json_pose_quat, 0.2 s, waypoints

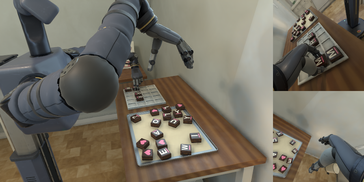R 489 -141 407, 0 0 -100, 100 0 0, 96, tips 15 -12 123, 21 106 124, 4 106 125, -13 107 122, -28 104 102. L 384 607 31, 0 0 -100, -9 100 0, 37, tips 15 -21 125, 24 -73 125, 6 -72 125, -10 -41 61, -21 -40 55. Camera 374 -742 601, 1 91 -41, 99 -5 -10
{"right": {"position": [0.489, -0.141, 0.407], "rotation": [0.000, -0.707, -0.707, 0.000], "gripper": 0.096, "thumb": [0.015, -0.012, 0.123], "index": [0.021, 0.106, 0.124], "middle": [0.004, 0.106, 0.125], "ring": [-0.013, 0.107, 0.122], "little": [-0.028, 0.104, 0.102]}, "left": {"position": [0.384, 0.607, 0.031], "rotation": [0.002, 0.045, -0.999, -0.002], "gripper": 0.037, "thumb": [0.015, -0.021, 0.125], "index": [0.024, -0.073, 0.125], "middle": [0.006, -0.072, 0.125], "ring": [-0.010, -0.041, 0.061], "little": [-0.021, -0.040, 0.055]}}

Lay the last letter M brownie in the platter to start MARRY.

{"right": {"position": [0.489, -0.142, 0.408]}, "left": {"position": [0.384, 0.607, 0.029], "rotation": [0.001, 0.045, -0.999, -0.002], "gripper": 0.047, "thumb": [0.015, -0.016, 0.125], "index": [0.024, -0.079, 0.125], "middle": [0.006, -0.078, 0.125], "ring": [-0.010, -0.042, 0.061]}}
